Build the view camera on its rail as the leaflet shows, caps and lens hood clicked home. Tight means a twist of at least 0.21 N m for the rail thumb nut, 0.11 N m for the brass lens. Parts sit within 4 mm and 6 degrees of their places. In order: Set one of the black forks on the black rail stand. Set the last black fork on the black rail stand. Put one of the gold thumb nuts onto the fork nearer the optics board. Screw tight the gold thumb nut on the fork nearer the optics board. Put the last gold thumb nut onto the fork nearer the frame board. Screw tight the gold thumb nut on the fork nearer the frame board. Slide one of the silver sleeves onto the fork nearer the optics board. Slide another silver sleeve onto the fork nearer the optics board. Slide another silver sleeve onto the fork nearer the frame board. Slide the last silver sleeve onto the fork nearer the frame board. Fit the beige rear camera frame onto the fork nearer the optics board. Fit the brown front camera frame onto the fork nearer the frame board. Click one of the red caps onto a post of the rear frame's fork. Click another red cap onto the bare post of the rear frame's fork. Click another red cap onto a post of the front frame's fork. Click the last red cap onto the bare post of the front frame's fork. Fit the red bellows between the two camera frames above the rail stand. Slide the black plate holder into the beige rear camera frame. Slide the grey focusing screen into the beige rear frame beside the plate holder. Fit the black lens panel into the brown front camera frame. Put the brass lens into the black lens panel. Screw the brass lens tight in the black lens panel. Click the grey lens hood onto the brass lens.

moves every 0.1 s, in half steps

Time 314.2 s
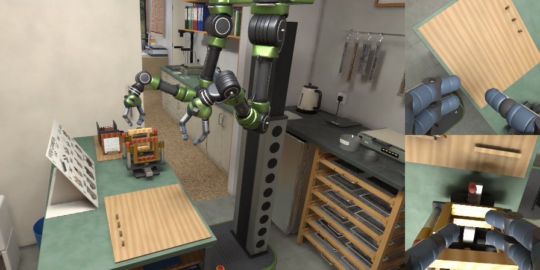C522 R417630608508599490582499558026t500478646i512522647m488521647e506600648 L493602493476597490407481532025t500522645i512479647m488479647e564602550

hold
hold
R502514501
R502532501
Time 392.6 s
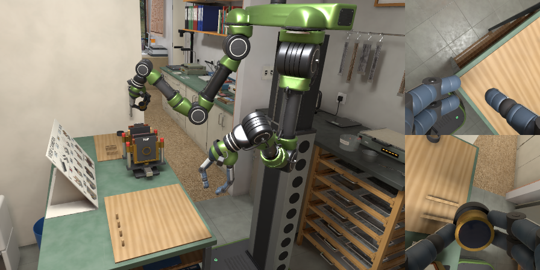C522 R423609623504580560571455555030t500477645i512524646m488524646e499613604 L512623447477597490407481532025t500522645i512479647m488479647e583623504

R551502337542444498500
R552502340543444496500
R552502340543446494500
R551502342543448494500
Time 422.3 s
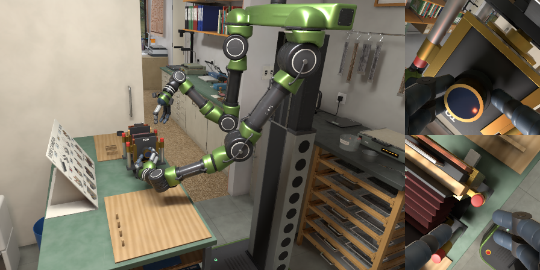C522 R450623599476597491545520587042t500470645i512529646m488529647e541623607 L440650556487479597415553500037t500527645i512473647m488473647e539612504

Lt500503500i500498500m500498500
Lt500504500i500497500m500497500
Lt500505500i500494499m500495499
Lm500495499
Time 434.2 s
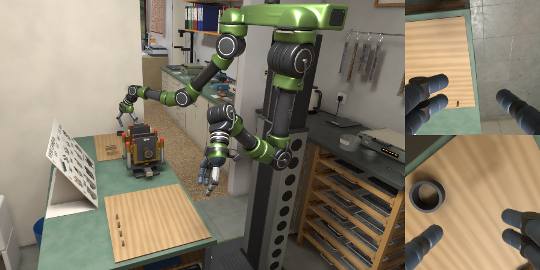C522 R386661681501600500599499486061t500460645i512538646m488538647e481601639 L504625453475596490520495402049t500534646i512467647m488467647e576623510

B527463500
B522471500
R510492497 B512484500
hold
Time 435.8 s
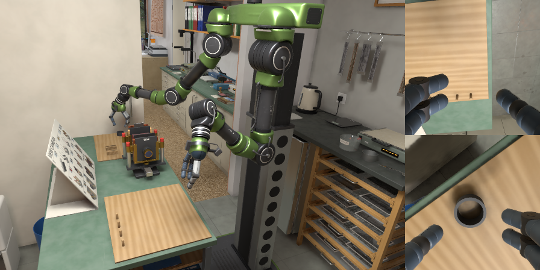C522 R374663688502600500599498486061t500460645i512538646m488538647e468602647 L492625460476596489520494402049t500534646i512467647m488467647e563623518

R498510499
R499518497
R497524497
R499528497
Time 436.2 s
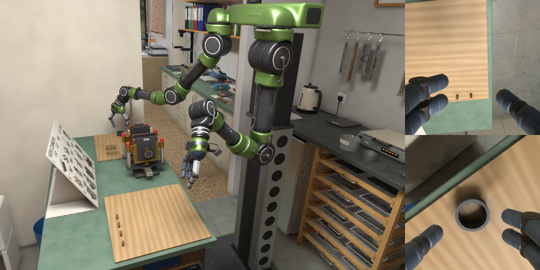C522 R373665688502600500599498486061t500460645i512538646m488538647e467601647 L492625460475596489520494402049t500534646i512467647m488467647e563623518

R501522498
L503500499
hold
hold
hold
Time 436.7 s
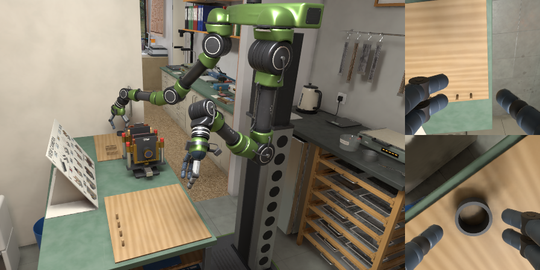C522 R373669688502600500599498486061t500460645i512538646m488538647e466600647 L492625460476596489520494402049t500534646i512467647m488467647e563623518

R503506499501500503500
R504518500
R504530500
R504536500
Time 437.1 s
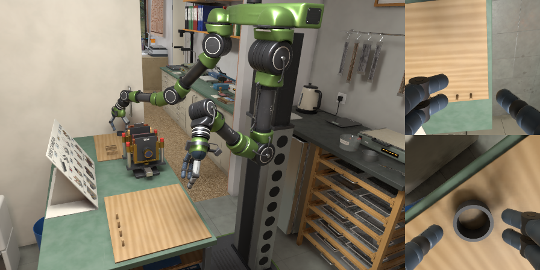C522 R373672688501600500599499486061t500460645i512538646m488538647e466601647 L492625460475596489520494402049t500534646i512467647m488467647e563623518

R502532501
R503524499t500504500i500496500m500496500
R503512499t500512500i500488500m500488500
Rm500488500
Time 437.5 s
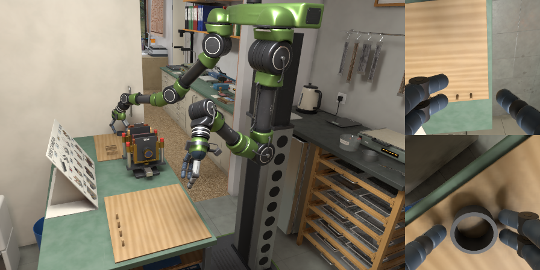C522 R373677689501600500599499486049t500467645i512532647m488533647e465599648 L492625460476596489520494402049t500534646i512467647m488467647e563623518

R503500499t500512500i500488500m500488500
Rt500502500i500498500m500498500
Rt500506499i500496499m500495499
Rt500511497i500493498m500491498
Rt500513496i500491497m500490497
Rt500514496i500490498m500489497
Rm500488497
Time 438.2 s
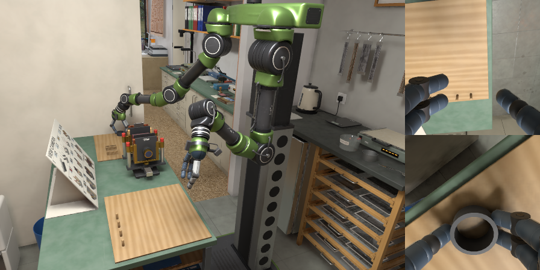C522 R373677689501600500599499486038t500472645i512527646m488528647e465599648 L492625460476596489520494402049t500534646i512467647m488467647e563623518

R503494499
R503484499
R503466499
R510436497504496500500
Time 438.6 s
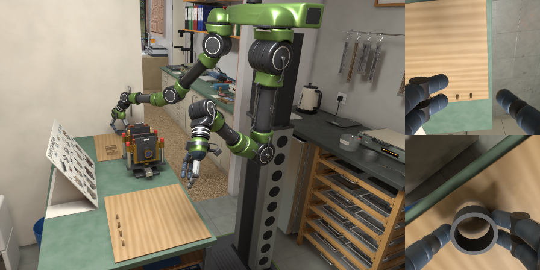C522 R373674689501600500599499486038t500472645i512527647m488528647e466600648 L492625460476596489520494402049t500534646i512467647m488467647e563623518

R519404495510494497500
R532376480517490494500
R543362463525488493500
R551360443530484490500
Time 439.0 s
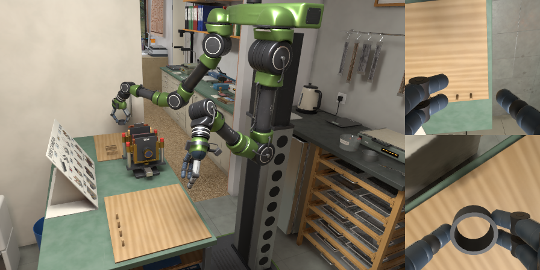C522 R378654685503599511600498492038t500472645i512527647m488528647e472606643 L492625460476596489520494402049t500534646i512467647m488467647e563623518

R558364426532482489500
R562372411536480486500
R563380398536478486500
R565392388536476486500
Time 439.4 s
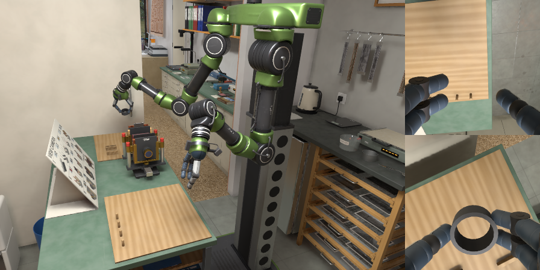C522 R388632671506595532600492504038t500472645i512527647m488528647e478612633 L492625460476596489520494402049t500534646i512467647m488467647e563623518

R565400382536474486500
R566410374538472485500
R566416369538468485500
R566426363536466485500
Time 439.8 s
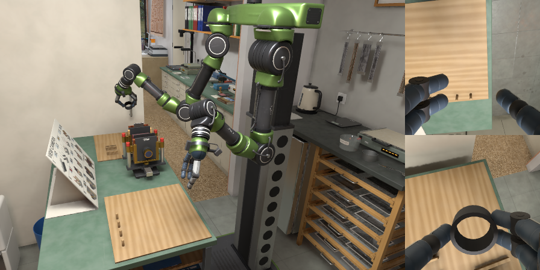C522 R399617650505585553597483518038t500472645i512527647m488528647e484615622 L492625460476596489520494402049t500534646i512467647m488467647e563623518

R568434359537464483500
R565444356537462483500
R564452351539460483500
R562462348539458483500
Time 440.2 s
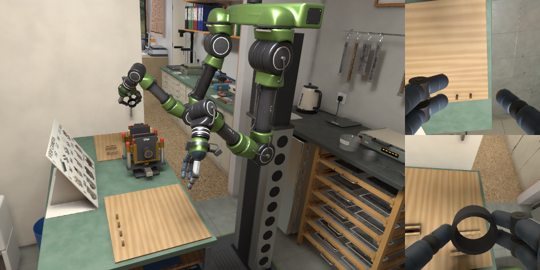C522 R410607626498571571589469534038t500472645i512527647m488528647e490617612 L492625460476596489520494402049t500534646i512467647m488467647e563623518

R560472345540458482500
R557482344542458482500
R553492342542456480500
R552504340542458482500
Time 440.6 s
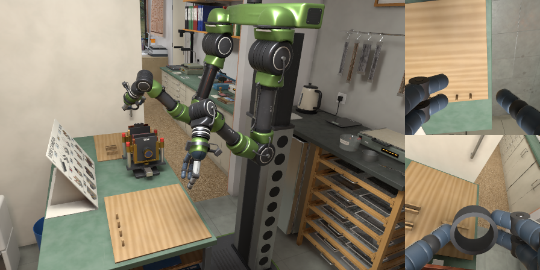C522 R419604600484552584575451545038t500472645i512527647m488528647e496618603 L492625460476596489520494402049t500534646i512467647m488467647e563623518

R551514342544460483500
R552526344543462485500
R553536347542464487500
R554550351541468489500
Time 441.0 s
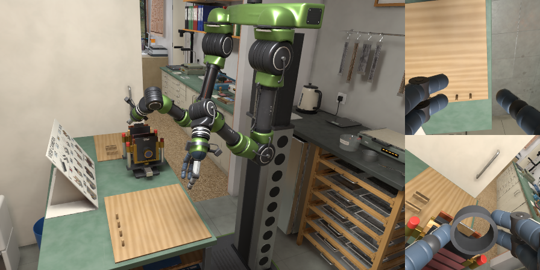C522 R426607577471535589561435545038t500472645i512527647m488528647e501617595 L492625460476596489520494402049t500534646i512467647m488467647e563623518

R555564358541472491500
R556582372540476492500
R557598385538480492500
R556618408535486493500
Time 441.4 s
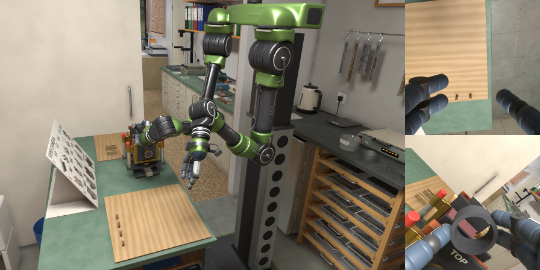C522 R435620554458514590551422536038t500472645i512527647m488528647e505615586 L493625460475596489520495402049t500534646i512467647m488467647e563623518

R554632431533494494500
R547634465530502495500
R540622492524508495500
R528594511517510496500
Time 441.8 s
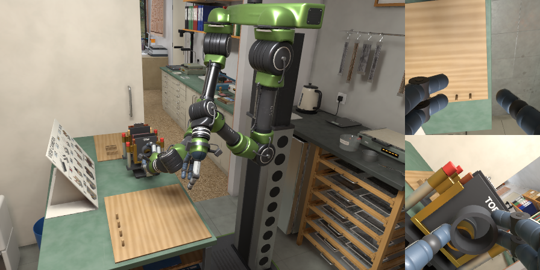C522 R444644545459497591549415519038t500472645i512527647m488528647e505611577 L493625460475596490520495402049t500534646i512467647m488467647e563623518

R519562516510508497500
R510534513
R505514509
hold
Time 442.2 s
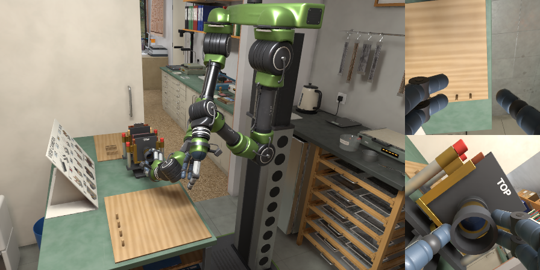C522 R446650546461494592549414515038t500472645i512527647m488528647e504610575 L493625460475596490520495402049t500534646i512467647m488467647e563623518

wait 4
R500500504
hold
R500500504
hold
hold
R500498506
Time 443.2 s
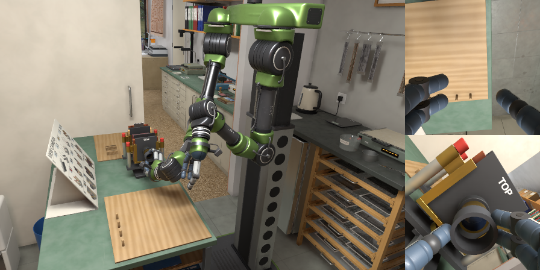C522 R445650547461494592548414515038t500472645i512527647m488528647e504610575 L493625460475596490520495402049t500534646i512467647m488467647e563623518

R498496510
R495496513
R495496513502500501500
hold
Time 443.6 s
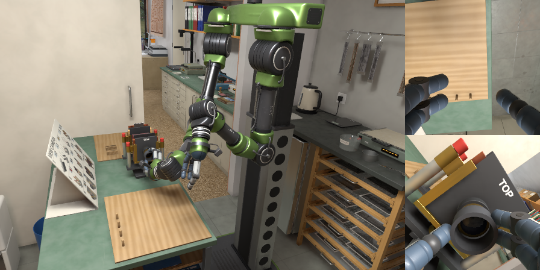C522 R445649548461494592548414515038t500472645i512527647m488528647e504611576 L493625460475596490520495402049t500534646i512467647m488467647e563623518

R500498506
Rt500512497i500489497
hold
hold
R500498504
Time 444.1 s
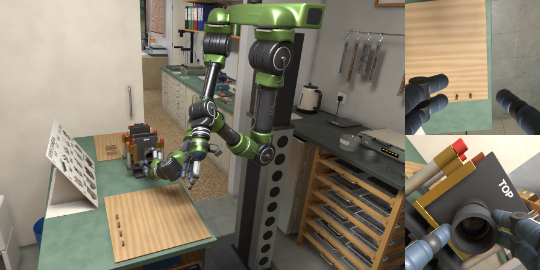C522 R444649549461493592549414514038t500472645i512527646m488528647e504611577 L493625460475596490520495402049t500534646i512467647m488467647e563623518

R500498506500498500500
R498498510
R498500514
R495498517
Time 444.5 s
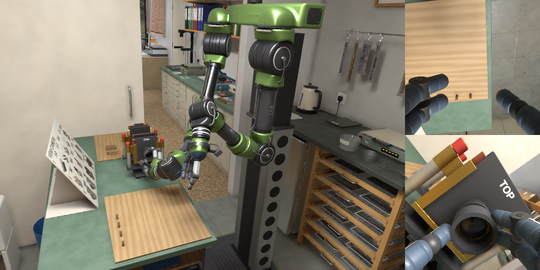C522 R444649550460493592548414515038t500472645i512527646m488528647e505612578 L493625460475596490520495402049t500534646i512467647m488467647e563623518

R495498517
hold
hold
hold
hold
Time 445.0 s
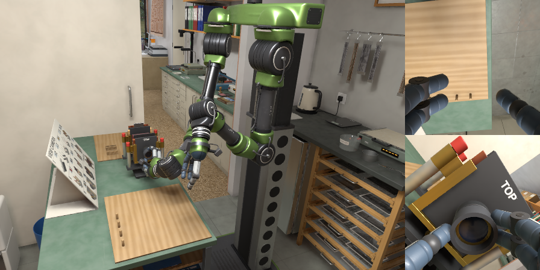C522 R443649552460493592548414515038t500472645i512527646m488528647e505613580 L493625460475596490520495402049t500534646i512467647m488467647e563623518

R498498510t500517495i500486496m500485496
R495498517t500518495i500485496m500484496
R493498523t500519494
R492498525
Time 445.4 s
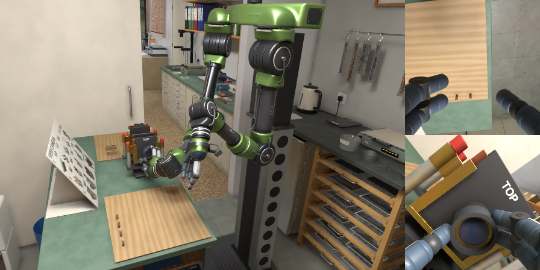C522 R443649553460493591548414515038t500472645i512527646m488528646e505613582 L493625460475596490520495402049t500534646i512467647m488467647e563623518

R492498525
R491498529
hold
hold
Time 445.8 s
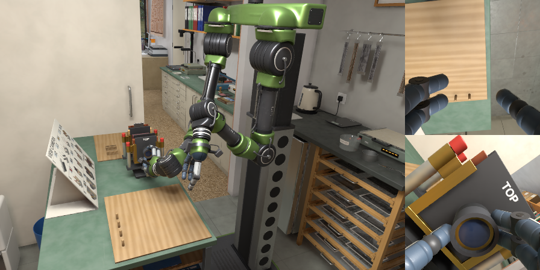C522 R442649554460494591548414515037t500473644i512527646m488528646e506614583 L493625459475596490521495402049t500534646i512467647m488467647e563623518

R495500517
R500500511
R502500505
R504500500
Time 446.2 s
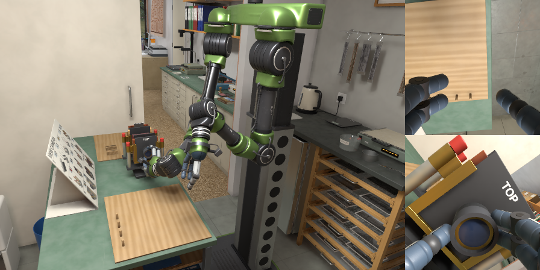C522 R442649554460493591548414515037t500473644i512527646m488528646e505614583 L492625460475596490520495402049t500534646i512467647m488467647e563623518

R506500496
R507500492
hold
hold
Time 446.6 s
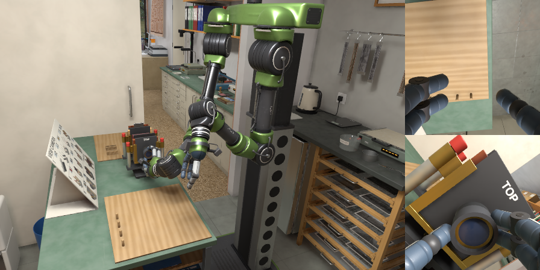C522 R443649553460493592548414515038t500472644i512527646m488528647e505613581 L492625460475596490520495402049t500534646i512467647m488467647e563623518

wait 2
Rt500510497i500492498m500492498
Rt500499500i500499500m500499500
R503500497t500498500i500501500m500501500
Rt500497500i500503500m500503500
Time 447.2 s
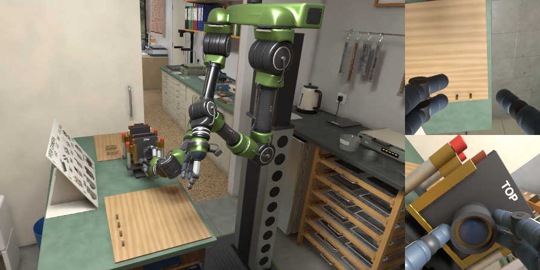C522 R443649552460493592548414515042t500470645i512529647m488529647e505613581 L493625460475596490520495402049t500534646i512467647m488467647e563623518

Rt500497500i500504500m500504500
Rt500494501i500508500m500507500
hold
Rt500495501i500505500
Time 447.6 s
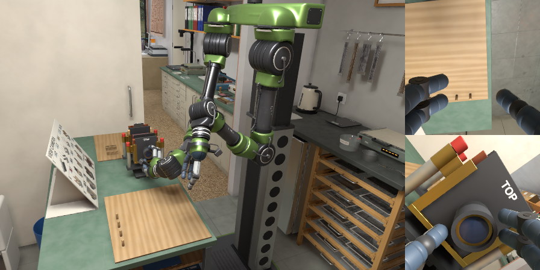C522 R443649552460493592548414515052t500465645i512535647m488535647e505613580 L493625460475596490520495402049t500534646i512467647m488467647e563623518

hold
hold
R503498497
R510500487
R515500474498500506500
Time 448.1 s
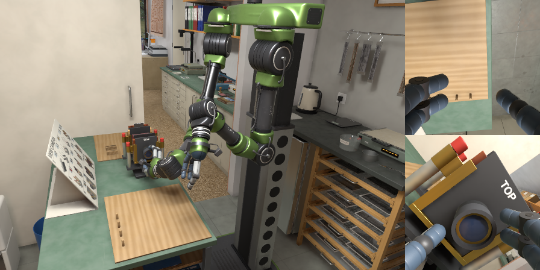C522 R444649551460493592549414515056t500463646i512536647m488536647e505612579 L493625460475596490520495402049t500534646i512467647m488467647e563623518

R519502463493498517500
R520502456488498530500
R518502460481496542500
R516502466480496544500
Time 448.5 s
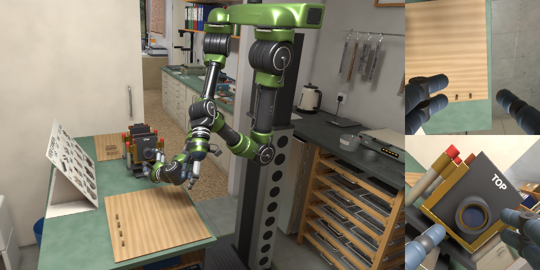C522 R447650544460493592560423520056t500463646i512536647m488536647e505609573 L493625460475596490520495402049t500534646i512467647m488467647e563623518

R512502475483496536500
R509500482488498523500
hold
R503498499498500506500
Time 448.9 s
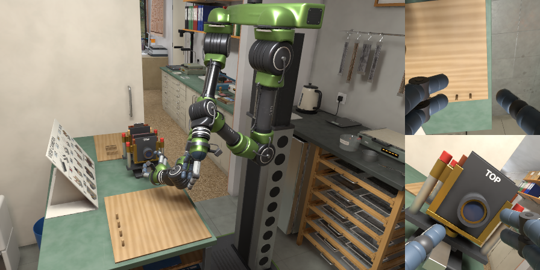C522 R448650540460493592572435526056t500463646i512536647m488536647e506607569 L493625460475596490520495402049t500534646i512467647m488467647e563623518

hold
hold
hold
hold
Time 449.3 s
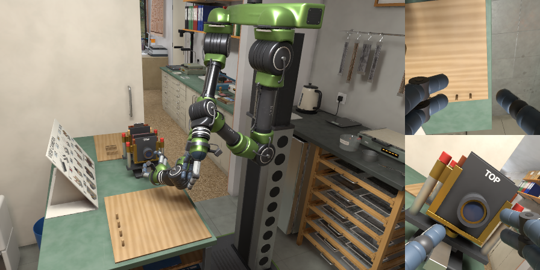C522 R448650540460493592572436526056t500463646i512536647m488536647e506607569 L493625460475596490520495402049t500534646i512467647m488467647e563623518

hold
hold
hold
hold
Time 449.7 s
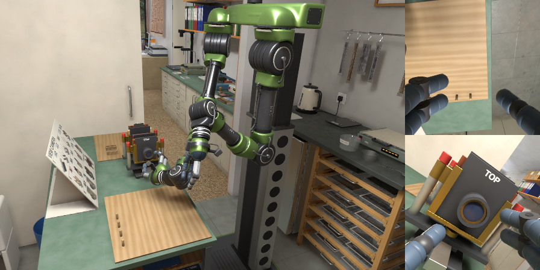C522 R448650540460493592572436526056t500463646i512536647m488536647e506607569 L493625460475596490520495402049t500534646i512467647m488467647e563623518

done
